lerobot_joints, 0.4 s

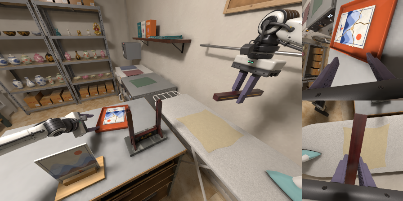R joints 112 32 -94 53 -80 107 -88, 576 -303 316, 0 0 -100, 94 33 0, 26. L joints 36 75 -55 98 40 -32 172, 588 457 57, 76 3 -65, -50 -61 -62, 80. Torso joints 398. Base. Head 8 33. Camera 158 12 547, 83 12 -55, 14 -99 0
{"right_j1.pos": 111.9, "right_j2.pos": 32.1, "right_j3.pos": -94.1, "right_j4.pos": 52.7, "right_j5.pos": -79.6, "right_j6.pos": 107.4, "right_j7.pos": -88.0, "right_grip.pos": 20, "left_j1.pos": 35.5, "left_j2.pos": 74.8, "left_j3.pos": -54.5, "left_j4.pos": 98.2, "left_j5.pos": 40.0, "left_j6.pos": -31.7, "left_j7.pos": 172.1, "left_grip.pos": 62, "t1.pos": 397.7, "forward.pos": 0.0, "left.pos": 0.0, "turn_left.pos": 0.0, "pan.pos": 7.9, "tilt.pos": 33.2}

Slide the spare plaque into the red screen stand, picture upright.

{"right_j1.pos": 111.9, "right_j2.pos": 32.1, "right_j3.pos": -94.1, "right_j4.pos": 52.7, "right_j5.pos": -79.6, "right_j6.pos": 107.4, "right_j7.pos": -88.0, "right_grip.pos": 0, "left_j1.pos": 35.6, "left_j2.pos": 74.8, "left_j3.pos": -54.6, "left_j4.pos": 98.2, "left_j5.pos": 40.0, "left_j6.pos": -31.9, "left_j7.pos": 171.9, "left_grip.pos": 62, "t1.pos": 397.7, "forward.pos": -1.6, "left.pos": 0.0, "turn_left.pos": 0.5, "pan.pos": 7.8, "tilt.pos": 33.2}
